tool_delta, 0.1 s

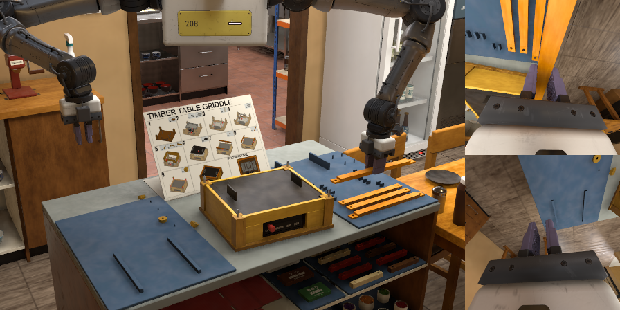R -386 515 1359, 0 100 0, 91 0 42, 15. L 425 677 1531, 0 100 0, 48 0 -88, 21. Base. Camera 846, 0 38 92, 100 0 0

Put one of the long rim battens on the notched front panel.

R500500500 L448490490500500501479 B500500500
